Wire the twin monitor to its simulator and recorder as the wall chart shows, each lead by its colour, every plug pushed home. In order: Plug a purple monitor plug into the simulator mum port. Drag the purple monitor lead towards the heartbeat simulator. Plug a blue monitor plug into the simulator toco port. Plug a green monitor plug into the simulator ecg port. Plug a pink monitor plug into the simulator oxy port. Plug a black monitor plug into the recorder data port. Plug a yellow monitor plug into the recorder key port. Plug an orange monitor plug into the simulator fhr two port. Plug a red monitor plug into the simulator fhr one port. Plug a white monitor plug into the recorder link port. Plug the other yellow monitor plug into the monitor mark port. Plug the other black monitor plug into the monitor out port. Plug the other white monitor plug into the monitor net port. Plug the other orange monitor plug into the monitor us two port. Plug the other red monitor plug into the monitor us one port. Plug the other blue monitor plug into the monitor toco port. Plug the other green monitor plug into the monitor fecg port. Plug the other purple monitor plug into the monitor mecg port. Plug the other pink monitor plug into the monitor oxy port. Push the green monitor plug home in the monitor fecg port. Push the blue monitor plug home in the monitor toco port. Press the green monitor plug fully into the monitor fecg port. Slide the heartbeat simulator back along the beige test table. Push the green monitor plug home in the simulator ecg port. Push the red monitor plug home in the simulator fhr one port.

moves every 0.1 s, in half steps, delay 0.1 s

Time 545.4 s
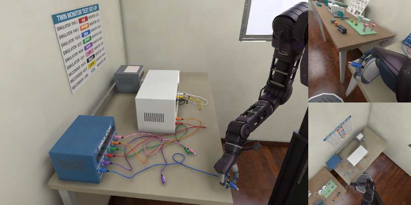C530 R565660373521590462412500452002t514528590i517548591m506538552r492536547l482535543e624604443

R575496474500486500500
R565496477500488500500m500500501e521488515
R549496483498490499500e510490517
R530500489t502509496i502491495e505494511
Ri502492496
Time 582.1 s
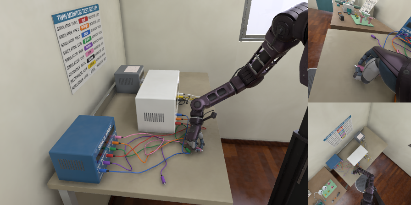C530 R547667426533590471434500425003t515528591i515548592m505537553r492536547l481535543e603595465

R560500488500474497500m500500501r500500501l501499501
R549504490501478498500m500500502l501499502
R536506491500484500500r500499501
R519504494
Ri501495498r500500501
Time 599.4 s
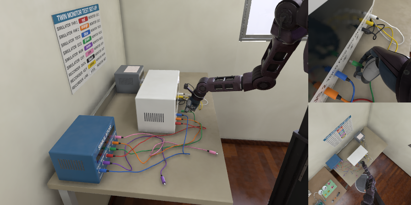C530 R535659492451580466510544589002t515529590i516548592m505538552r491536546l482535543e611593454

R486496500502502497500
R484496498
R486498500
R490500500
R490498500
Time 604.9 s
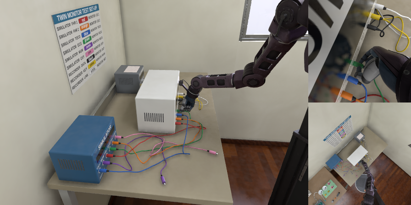C530 R528658493446574459516556581001t514530589i515549592m505538552r492537546l482535543e603592456

R487498498526500499500
R490498500
R494500501
R497500500
hold
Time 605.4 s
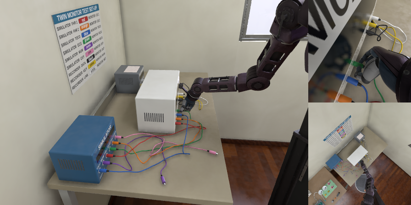C530 R528658493447579470517544588001t514530589i515549592m505538552r492537546l482535543e605594454

hold
R498500499t503514492i503485490
R500500497t501505498i501494497
Rt500499500i500501500
R500498497t500497500i500503500
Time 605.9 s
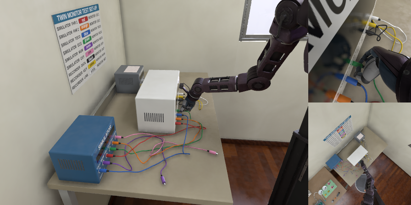C530 R528658493447579470517544588003t515528589i515549592m505538552r492537546l482535543e605594454

R502488497t500495501i500504500
R508476496
R526464494t500499500
R543460491i500501499
R553464488i500502499m500499502r500500501l500500501
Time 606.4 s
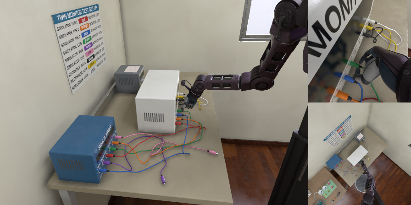C530 R533652492447580471517544588008t515525590i515554592m505538552r492537546l482535543e613593454

R551472490m500499505r500499503l500499503
R532486493t500499501m500499507r500498506l501497504
R511496495m500500507r500499503l500499503
R500500497i500499500m500500505r500498503l501498503
Rr500498503
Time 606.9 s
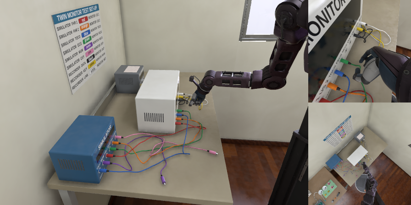C530 R540648491447579470517544588009t515524590i515555592m505536561r492535551l482533547e620592453

R501498496500498500500t499498500i499501500r500499504l501499502
R501496481496490499500m500500501r500500502
R502492462493480500500t500499500l500500501
R503488441490470500500r500500501e526486516
R506486423487462498500
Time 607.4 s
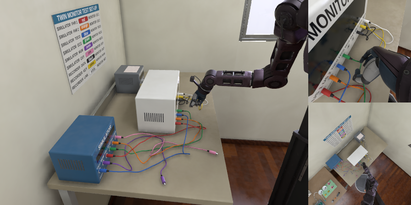C530 R541647484451578461506548588011t514523590i514556592m505536562r492533555l482532549e623591454

R503482409486454500500l500501501
R499482401486448500500
R491486395490444500500
R484490395493444500500
R475494394499444502500
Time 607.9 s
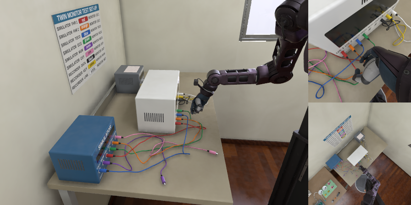C530 R541643459476574437469556577011t514523590i514556592m505536562r492533556l482533550e626588458

R469498395503444502500
R465500397507444505500
R461502399507446507500
R453504403507446510500
R448506411510448514500
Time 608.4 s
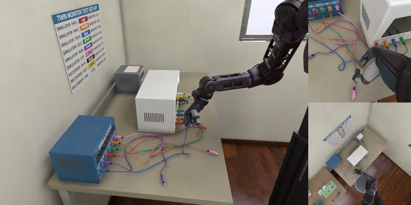C530 R533644433504577436433549555011t514523590i514556592m505536562r492533556l482533550e614591458

R442510420511450520500
R437512426510450524500
R434514434509452526500
R432516440508454530500
R430516443507456532500
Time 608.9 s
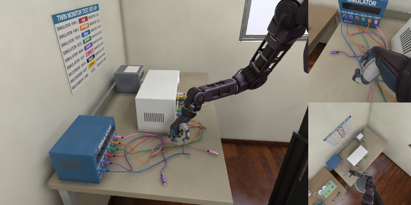C530 R517648415513584447407529523011t514523590i514556592m505536562r492533556l482533550e597593454

R428516446507456532500
R431516451506460529500
R440516457506464529500
R453512466505472523500
R467506477504482515500
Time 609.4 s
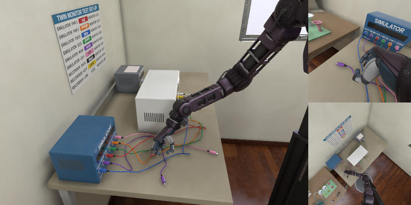C530 R501652403508589456401504489011t514523590i514556592m505536562r492533556l482533550e580591449

R482502487501490508500
hold
hold
hold
hold
hold
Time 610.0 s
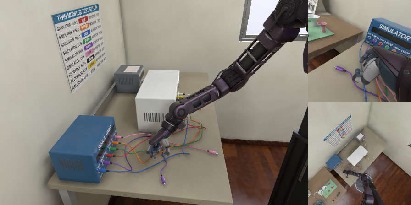C530 R498653402507590457401500485011t514523590i514556592m505536562r492533556l482533550e577591447

R502500497
R505500496
hold
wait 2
R502512484500498500500
R505526469500494500500
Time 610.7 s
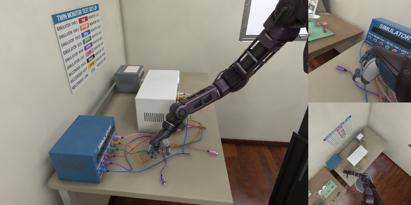C530 R499653401507590457401500485011t514523590i514556592m505536562r492533556l482533550e577591447

R509538453500490500500
R511546444500488500500
R509548453502490501500
R506546467502494501500
R504540483
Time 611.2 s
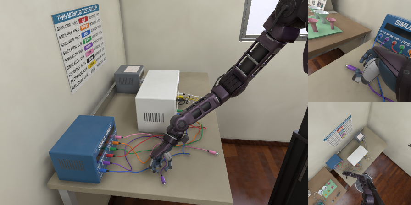C530 R501664390510590458403500477011t514523590i514556592m505536562r492533556l482533550e572593436

R502532494
R501518498
R501506498
R503502500500500500500
hold
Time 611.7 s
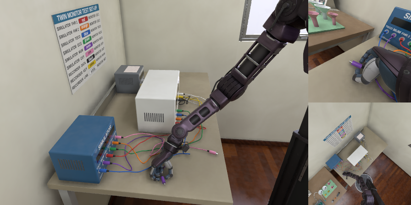C530 R501669389510590458403500476011t515523590i514556591m505536562r492533556l482533550e570592432

hold
Rt500504501i501496501
hold
R501500498t500504500i501495500
Ri500495500
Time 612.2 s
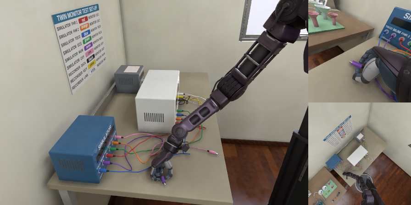C530 R501669389510590458403500476006t515526591i515553592m505536562r492533556l482533550e570592432

R501500498t499502500i500495500
Rt499498500i500499500
Rt500506497i501493496m500500499r500501499l500500499
Rt501514492i503486491m500500497r500500497l500500498
R503496500t502517491i504484490
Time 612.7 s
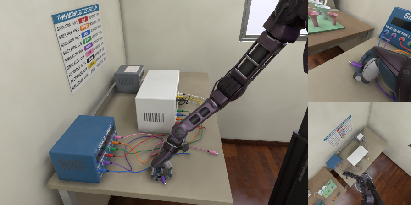C530 R501669389510590458403500476003t515527590i515548591m506536562r492534555l482533550e570592432

R504480498t501512495i502489494m500500497l501500498
R514466498500498500500t501508497i502492497m500500497r500500498l501501498
R539468493500494500500i501492496r500500498
R563480491500492500500t501511495i500490494m500500497r500500498l500500498
R577488488499490502500t502513493i501488492r500500498l500500498
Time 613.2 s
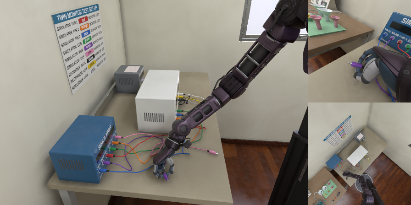C530 R506664388512590458404500474002t514528590i516548591m506536557r492533552l483534547e578594440

R582492487500490500500t502515492i501486491m500500497r500500498
R585494487498488499500t503517490i499485490r500500498l500500498
R584496486498488499500t504518489i501484489m500501498r500501498
R582496487500488500500t505519488i503483488l500501499
R584496486500490500500t505517490i503484490m500501499l500501499
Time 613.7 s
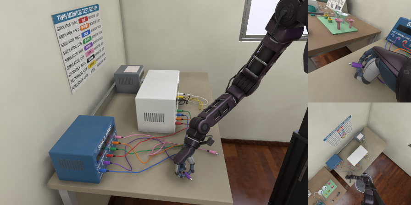C530 R527662386515590459406500465001t513528590i516547591m506537553r492534548l482534544e594596447

R584496486498490499500t504514492i502487492r499501499
R582496487498490499500t503513493i502488493l500501499
R582496487500488500500t502509496i501492496
R581496486500488500500i501492496r500501499
R581496486500488500500t502509496
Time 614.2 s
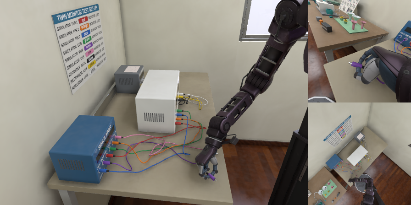C530 R549661383519590461410500456002t514528590i515547591m506538553r491535547l482535543e608595452

R581496486498490499500
R582496487498490499500
R582498487500490500500
R578498487500490500500
R572496488500490500500
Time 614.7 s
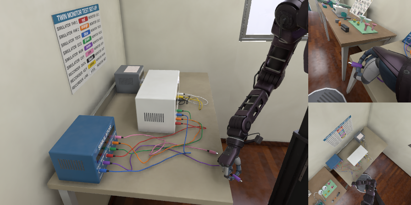C530 R570660381522590462415500448002t514528590i517547591m506538553r492536547l482535542e621592454

R559496490501492498500
R540498492501494498500
R522500493
hold
hold
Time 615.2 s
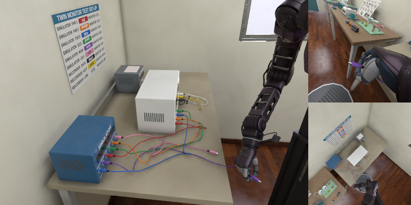C530 R582660379525590464417500444002t514528590i517547591m506538553r492536547l482535542e627590454

hold
hold
hold
R497502500
hold
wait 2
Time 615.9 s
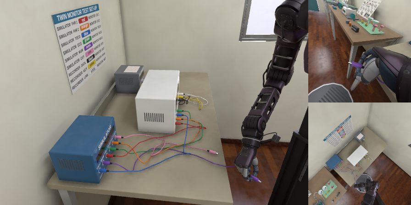C530 R582660380525590464417500444002t514528590i517547591m506538553r492536547l482535542e626590455

R497486510498510496500
R496468527499524492500
R495452541499538487500
R493444551500546483500i501491494
R493442559498552482500t502512494i501489493
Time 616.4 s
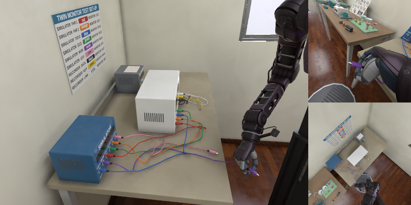C530 R581652386524588458408506460002t514528590i517547591m506538553r492536547l482535542e638585455

R491442565500554483500t503514493i501487492e571462487
R493448569500556483500t503516491i500486490e561460494
R493456571502556484500t504518490i503484490e549460500
R492466573502556487500t504519488i504483488e540462502
R493472576503558490500e536466501
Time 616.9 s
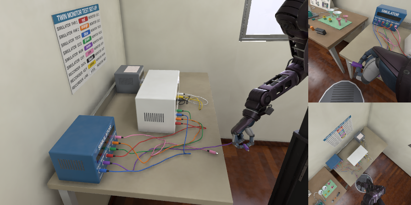C530 R578639404514585449402520507002t515528590i516547591m506538553r492536547l482535542e653575454

R493484579503558490500e531472498
R493492586504558491500e525476496
R490498593505556489500e521484488
R489500602506556487500e514496483
R486504610506556485500e501506491
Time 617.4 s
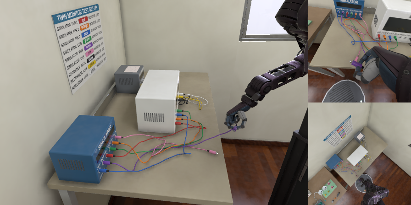C530 R576636426496586449420528554001t516529589i516547591m506538553r492536547l482535542e658570452

R484506619506554482500
R478508624506550482500
R473510628506548482500
R469514627503546485500t501518489
R465518625501544491500
